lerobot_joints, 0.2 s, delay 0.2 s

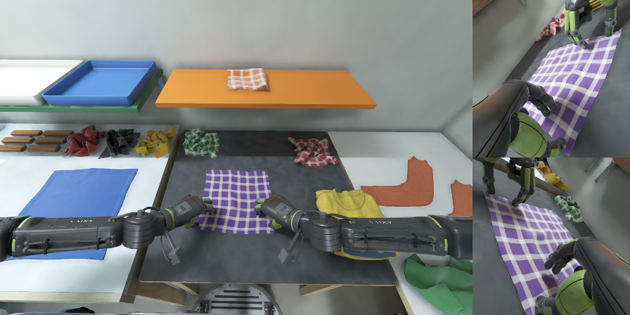R joints 56 55 -104 129 -3 -43 71, 349 -89 22, 18 15 -97, 73 64 23, 41, tips 15 18 124, 24 74 125, 7 74 125, -10 40 66, -21 39 59. L joints 54 61 -101 130 -2 -37 68, 346 118 22, 18 -15 -97, -73 65 -23, 40, tips 15 -19 124, 24 -74 125, 6 -74 125, -10 -40 66, -22 -39 60. Torso joints 464. Base. Camera 99 2 610, 66 1 -75, 2 -100 0
{"right_j1.pos": 55.9, "right_j2.pos": 55.4, "right_j3.pos": -103.6, "right_j4.pos": 129.3, "right_j5.pos": -3.1, "right_j6.pos": -42.7, "right_j7.pos": 70.6, "right_grip.pos": 43, "right_thumb_x.pos": 14.9, "right_thumb_y.pos": 17.9, "right_thumb_z.pos": 124.4, "right_index_x.pos": 24.1, "right_index_y.pos": 73.9, "right_index_z.pos": 125.4, "right_middle_x.pos": 6.5, "right_middle_y.pos": 74.3, "right_middle_z.pos": 125.2, "right_ring_x.pos": -9.9, "right_ring_y.pos": 40.5, "right_ring_z.pos": 65.7, "right_little_x.pos": -21.2, "right_little_y.pos": 38.8, "right_little_z.pos": 59.2, "left_j1.pos": 53.7, "left_j2.pos": 61.3, "left_j3.pos": -101.3, "left_j4.pos": 129.8, "left_j5.pos": -2.4, "left_j6.pos": -37.5, "left_j7.pos": 67.6, "left_grip.pos": 42, "left_thumb_x.pos": 14.9, "left_thumb_y.pos": -19.2, "left_thumb_z.pos": 124.2, "left_index_x.pos": 23.5, "left_index_y.pos": -74.4, "left_index_z.pos": 125.1, "left_middle_x.pos": 6.5, "left_middle_y.pos": -73.9, "left_middle_z.pos": 125.2, "left_ring_x.pos": -10.1, "left_ring_y.pos": -40.4, "left_ring_z.pos": 66.4, "left_little_x.pos": -21.6, "left_little_y.pos": -39.1, "left_little_z.pos": 60.1, "t1.pos": 463.5, "forward.pos": 0.0, "left.pos": 0.0, "turn_left.pos": 0.0}

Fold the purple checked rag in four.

{"right_j1.pos": 62.6, "right_j2.pos": 53.1, "right_j3.pos": -107.8, "right_j4.pos": 127.5, "right_j5.pos": 8.1, "right_j6.pos": -41.4, "right_j7.pos": 63.3, "right_grip.pos": 37, "right_thumb_x.pos": 15.4, "right_thumb_y.pos": 23.4, "right_thumb_z.pos": 123.8, "right_index_x.pos": 23.6, "right_index_y.pos": 71.4, "right_index_z.pos": 125.4, "right_middle_x.pos": 6.5, "right_middle_y.pos": 71.1, "right_middle_z.pos": 124.7, "right_ring_x.pos": -9.9, "right_ring_y.pos": 40.4, "right_ring_z.pos": 65.9, "right_little_x.pos": -21.0, "right_little_y.pos": 38.8, "right_little_z.pos": 59.2, "left_j1.pos": 58.9, "left_j2.pos": 58.8, "left_j3.pos": -104.2, "left_j4.pos": 129.3, "left_j5.pos": 7.7, "left_j6.pos": -41.2, "left_j7.pos": 62.8, "left_grip.pos": 36, "left_thumb_x.pos": 14.9, "left_thumb_y.pos": -22.9, "left_thumb_z.pos": 124.2, "left_index_x.pos": 23.5, "left_index_y.pos": -72.4, "left_index_z.pos": 125.1, "left_middle_x.pos": 6.5, "left_middle_y.pos": -71.9, "left_middle_z.pos": 125.2, "left_ring_x.pos": -10.1, "left_ring_y.pos": -40.4, "left_ring_z.pos": 65.4, "left_little_x.pos": -20.7, "left_little_y.pos": -39.4, "left_little_z.pos": 59.8, "t1.pos": 463.3, "forward.pos": 0.0, "left.pos": 0.1, "turn_left.pos": 0.0}
